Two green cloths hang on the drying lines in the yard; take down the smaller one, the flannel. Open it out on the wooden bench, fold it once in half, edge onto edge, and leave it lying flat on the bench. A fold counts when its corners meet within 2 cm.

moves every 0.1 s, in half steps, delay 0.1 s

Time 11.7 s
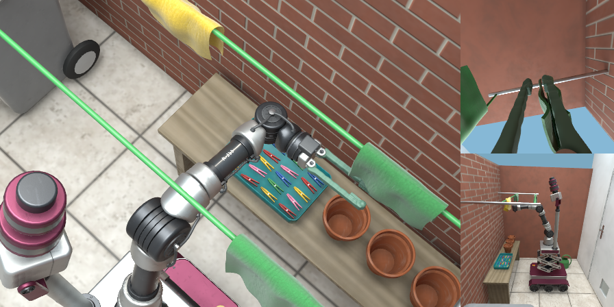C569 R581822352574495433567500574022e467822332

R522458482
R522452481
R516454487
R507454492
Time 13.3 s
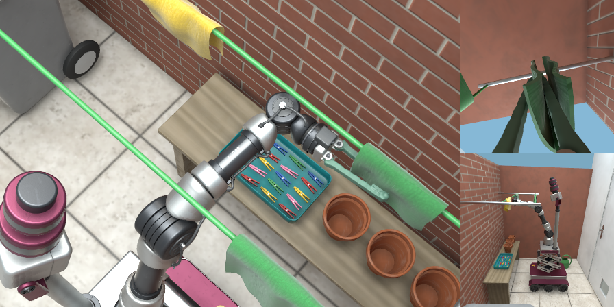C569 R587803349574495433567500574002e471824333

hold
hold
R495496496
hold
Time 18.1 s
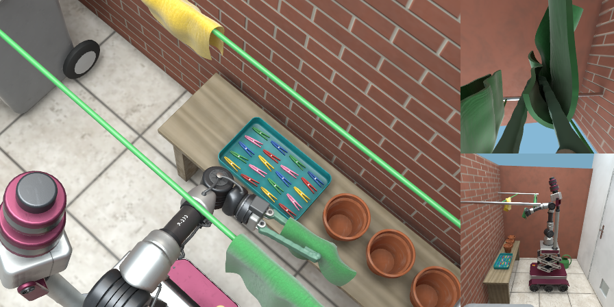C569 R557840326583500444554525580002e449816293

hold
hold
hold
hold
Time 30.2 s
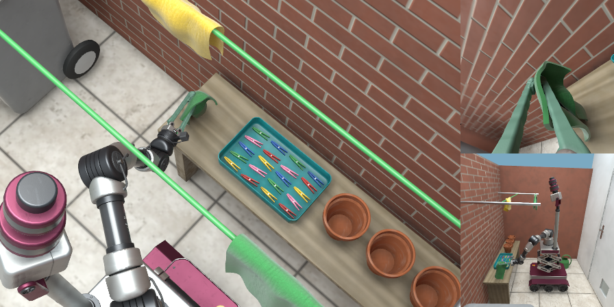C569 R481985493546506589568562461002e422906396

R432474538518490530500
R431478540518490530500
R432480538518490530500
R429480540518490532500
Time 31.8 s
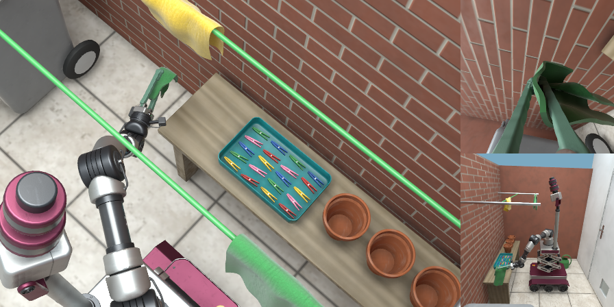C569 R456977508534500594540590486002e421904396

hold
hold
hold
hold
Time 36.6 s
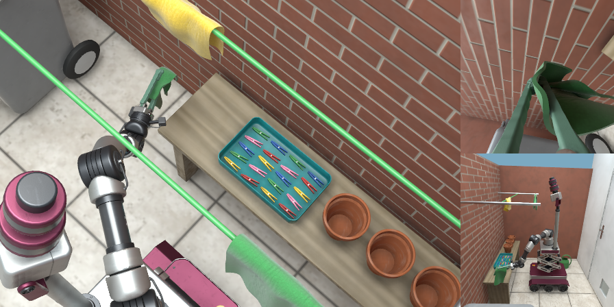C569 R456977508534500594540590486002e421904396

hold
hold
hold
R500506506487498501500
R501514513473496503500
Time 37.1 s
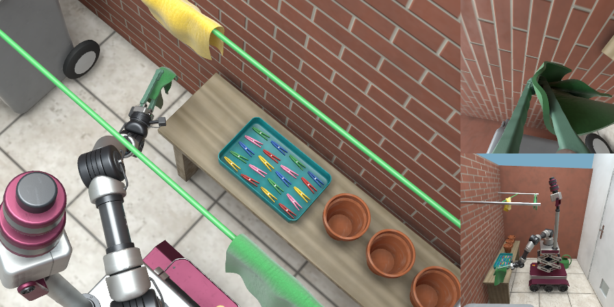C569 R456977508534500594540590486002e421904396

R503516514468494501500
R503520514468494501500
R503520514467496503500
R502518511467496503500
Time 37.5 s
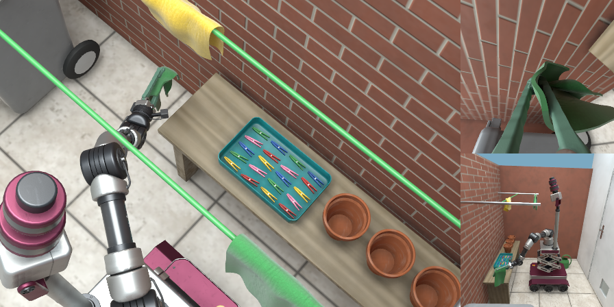C569 R456981512531520593541586468002e424897396

R502516511468494501500
R504518512468494501500
R504518512468496501500
R504518512468496501500
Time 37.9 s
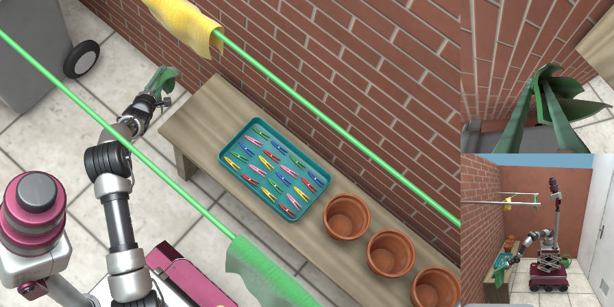C569 R458986516527545585541575448002e427893396

R503520510468494501500
R501516509470494501500
R497508503480498501500
R495500496494500500500
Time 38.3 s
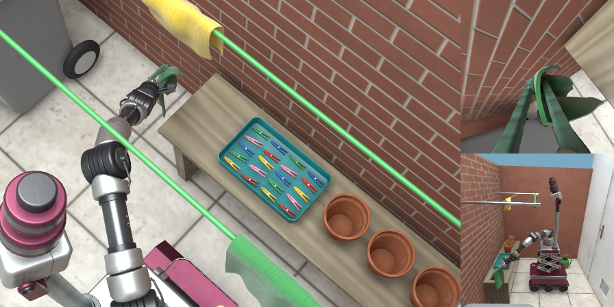C569 R458990519523563574543561434002e423900396

hold
hold
hold
R501498496
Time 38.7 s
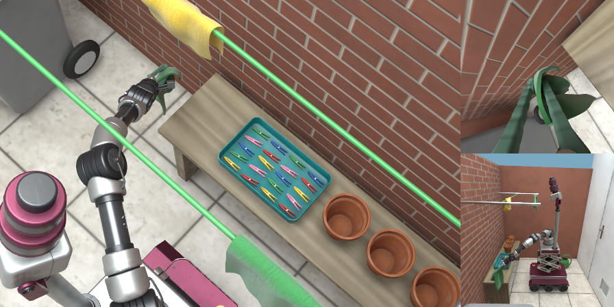C569 R458991519524564573543560433002e422900396

hold
hold
hold
hold
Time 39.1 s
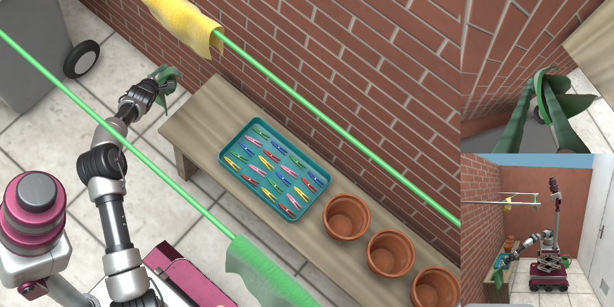C569 R458991519524564573543560433002e422900396

hold
hold
hold
hold
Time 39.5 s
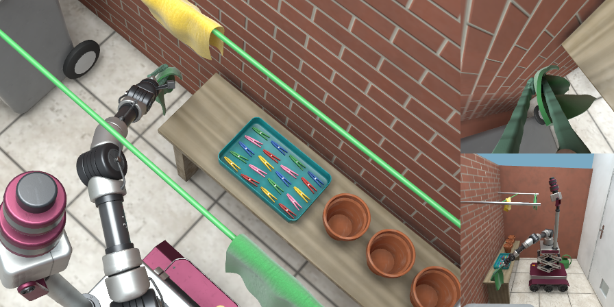C569 R458991519524564573543560433002e422900396

hold
hold
hold
hold
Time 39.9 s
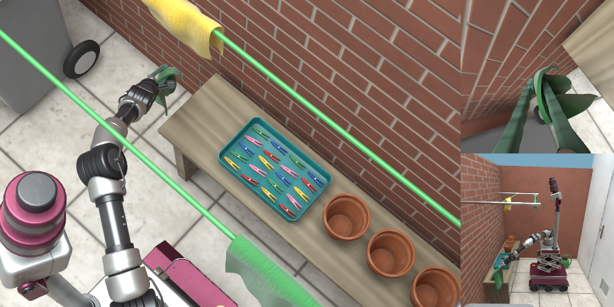C569 R458991519524564573543560433002e422900396

hold
hold
hold
hold
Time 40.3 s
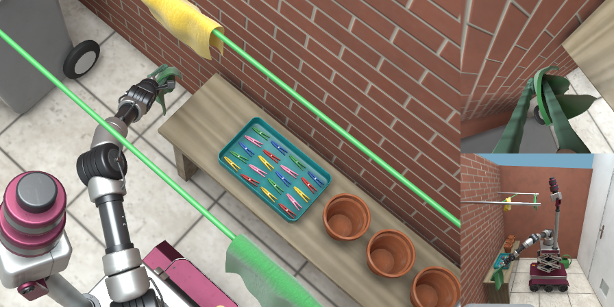C569 R458991519524564573543560433002e422900396

hold
hold
hold
hold
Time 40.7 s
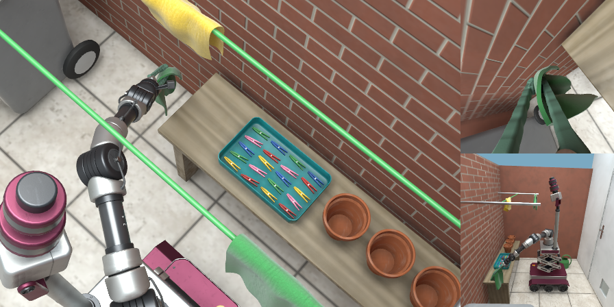C569 R458991519524564573543560433002e422900396

hold
hold
hold
hold
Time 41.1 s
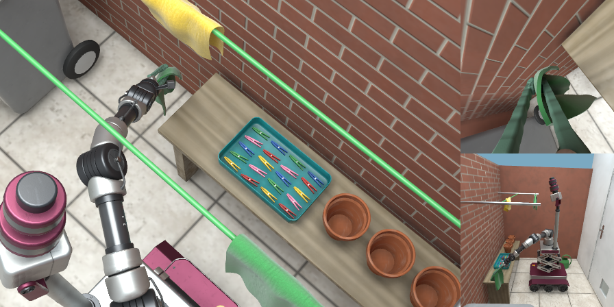C569 R458991519524564573543560433002e422900396

hold
hold
hold
hold
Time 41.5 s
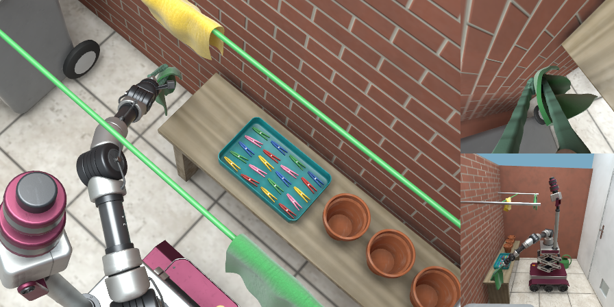C569 R458991519524564573543560433002e422900396

hold
hold
hold
hold
hold
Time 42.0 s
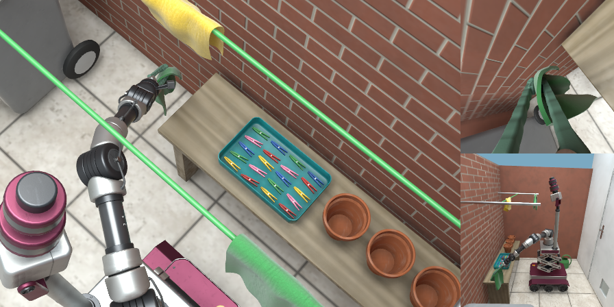C569 R458991519524564573543560433002e422900396

hold
R500502496499498497500
R500526496496490488500
R498552495493480478500
R500564496491474473500
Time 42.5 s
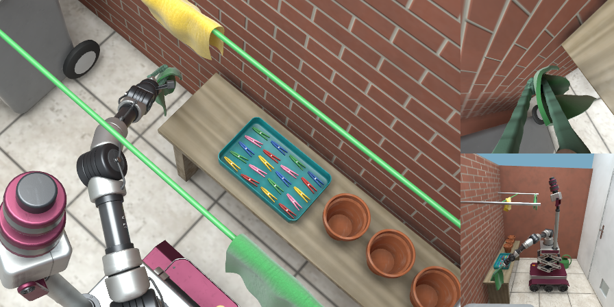C569 R458995518524565573550556434002e422905397

R500564494491474473500
R501566492491476473500
R502570490493476474500
R511570483496480477500
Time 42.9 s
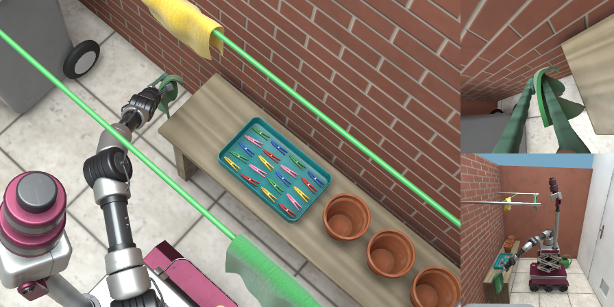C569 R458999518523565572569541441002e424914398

R527566474500488483500
R545558470508498490500
R556544470515506499500
R563526475521514506500
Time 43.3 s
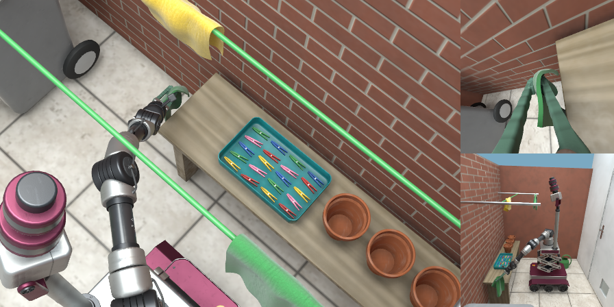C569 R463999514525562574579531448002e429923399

R565514480528518511500
R562504483529518513500e549550501
R558498481532518512500
R552496477533518510500
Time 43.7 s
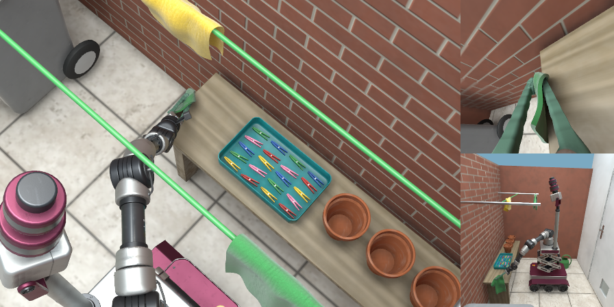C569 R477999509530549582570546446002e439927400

R553500469533518510500
R551496461533518508500
R552498453533518508500
R550498453528516506500
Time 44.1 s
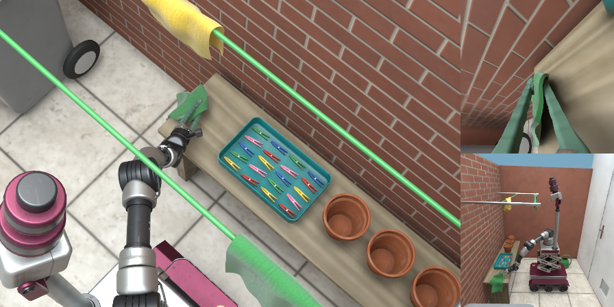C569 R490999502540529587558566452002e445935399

R551500451522516504500
R547498454516514502500
R547498456512514502500
R549498456510514502500
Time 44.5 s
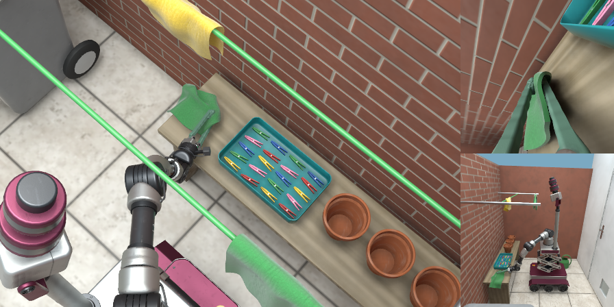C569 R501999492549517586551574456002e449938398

R543498459508514501500
R525498473
R509498488502504501500
hold
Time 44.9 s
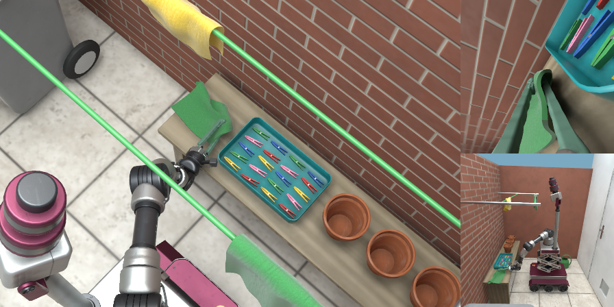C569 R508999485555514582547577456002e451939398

hold
hold
hold
R498496499503502508512
R500496500505506515500
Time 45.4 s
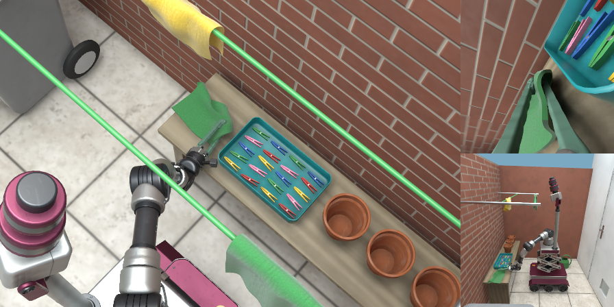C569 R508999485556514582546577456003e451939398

R502498501506508517500
R504498501506506517500
R510496508506504513500
R515496516
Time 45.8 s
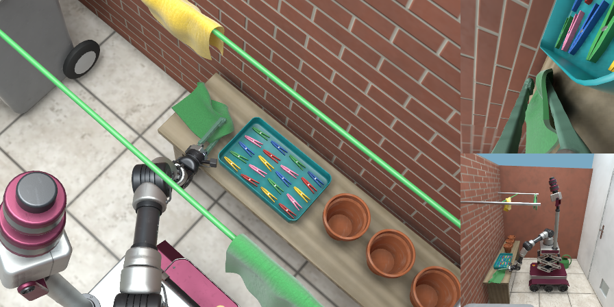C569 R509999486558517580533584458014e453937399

R519498522501500503500
R518496520
R511494511500500500500
hold
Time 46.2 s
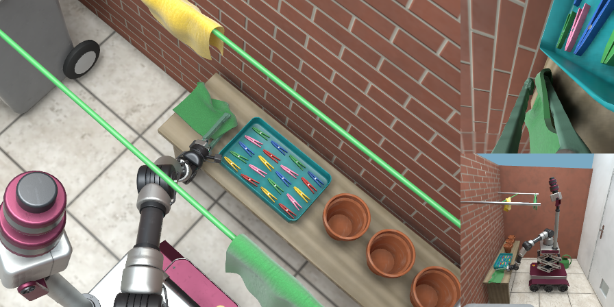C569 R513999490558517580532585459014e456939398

R499498497
hold
R499498497500500500486
hold
hold
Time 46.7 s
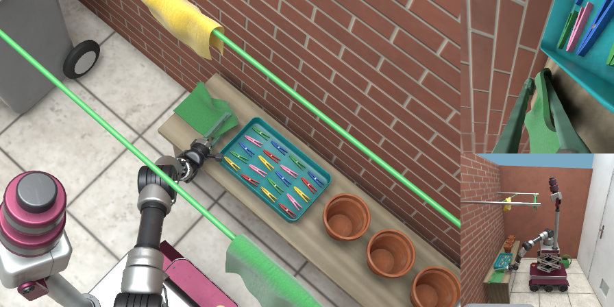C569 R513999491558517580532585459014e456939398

hold
hold
R501496498502500501500
R500496496501502503500
R498496495501502503500
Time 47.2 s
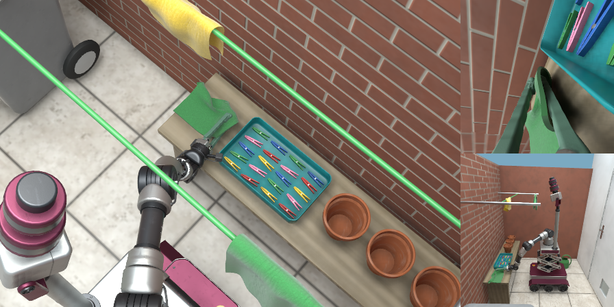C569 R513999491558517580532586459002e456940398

R491496496
R466498500503502503500
R439496503506502507500
R426494504505504508500
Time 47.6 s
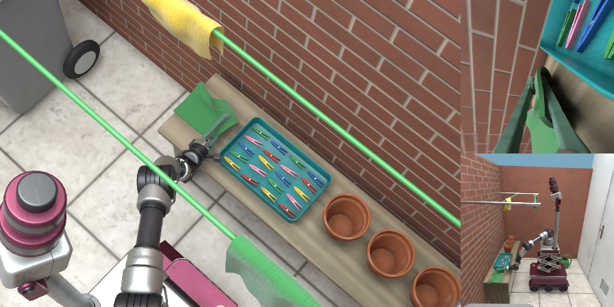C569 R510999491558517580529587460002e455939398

R428494509505504508500
R430488521506502507500
R435482531504500506500
R437478536
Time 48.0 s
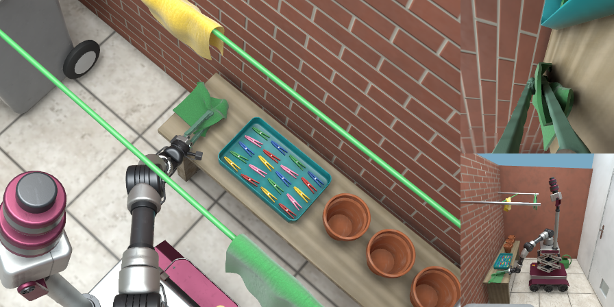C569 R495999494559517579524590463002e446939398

R438474541501500503500
R441474542503500503500
R447476538503498503500
R467484520
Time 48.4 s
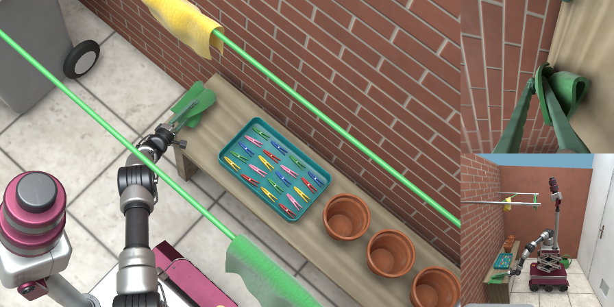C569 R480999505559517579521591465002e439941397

hold
hold
hold
hold
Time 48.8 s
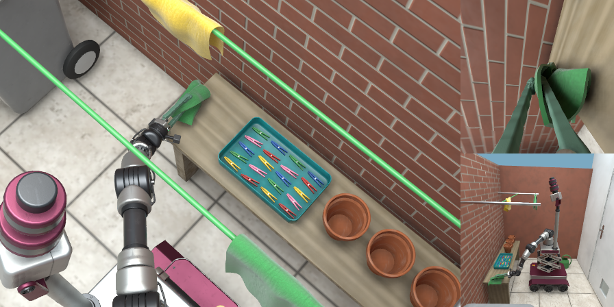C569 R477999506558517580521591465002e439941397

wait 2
R493458512491494496500
R488420527479488492500
R486404531475486493500
R486408531475486493500e522412508
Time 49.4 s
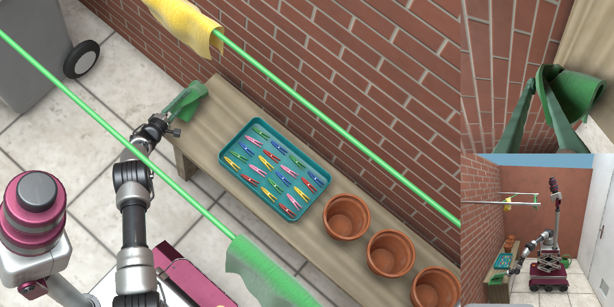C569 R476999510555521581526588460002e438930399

R485414533471482491500
R485428533469480491500
R485442533470480489500
R489466528472480489500
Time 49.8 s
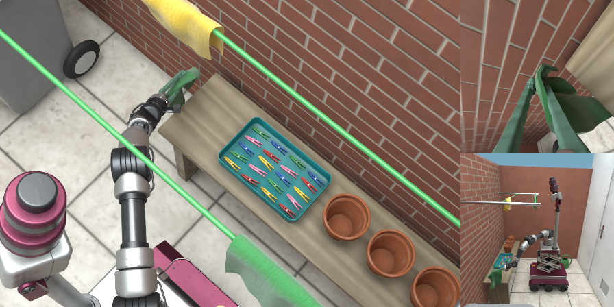C569 R473995518546535582537576447002e440909400

R502510511477482493500
R514554492484488496500
R520582480495494496500
R523588472502498494500
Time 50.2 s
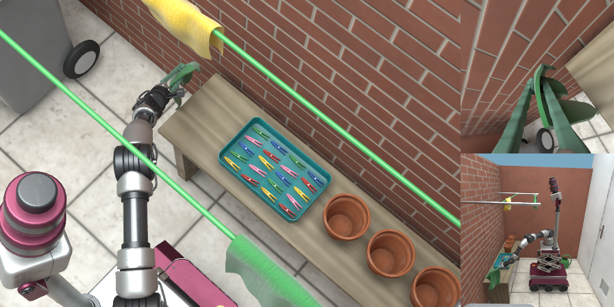C569 R473997521538547580548564440002e443907400

R517578472506498489500
R509570471510498485500
R497562467514498480500
R486554463516496476500
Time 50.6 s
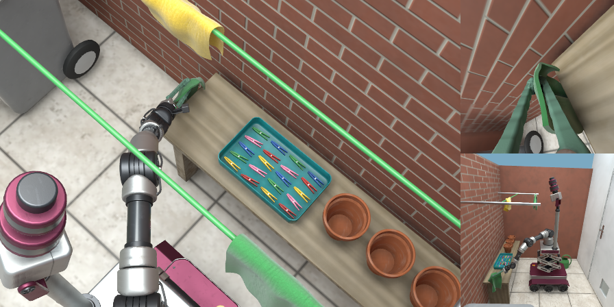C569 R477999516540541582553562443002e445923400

R475542459516496474500
R465530457516498476500
R460522453516500476500
R457518454515500478500
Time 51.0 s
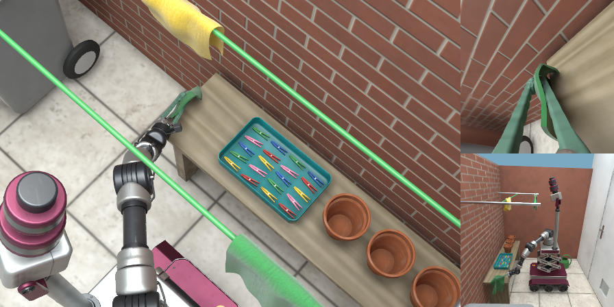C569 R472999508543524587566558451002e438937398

R473508470
R491500490503500497500
R501496498
hold
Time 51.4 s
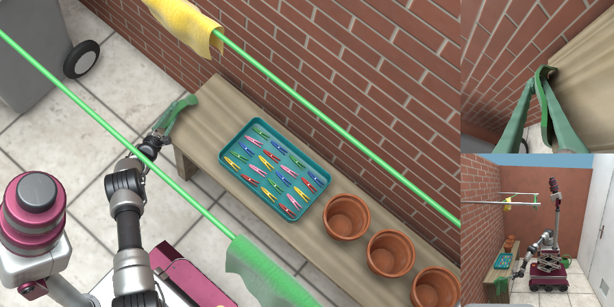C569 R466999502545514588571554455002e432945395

R501496498501500498500
hold
hold
hold
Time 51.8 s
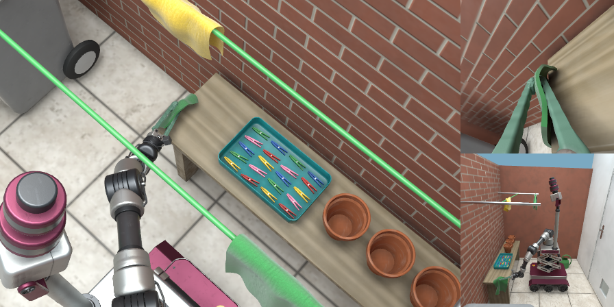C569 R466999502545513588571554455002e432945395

hold
hold
hold
hold
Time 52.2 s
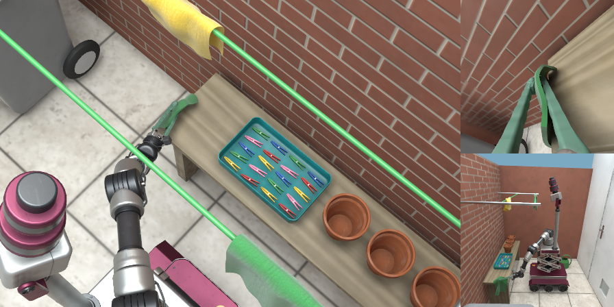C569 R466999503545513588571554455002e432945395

hold
hold
hold
hold
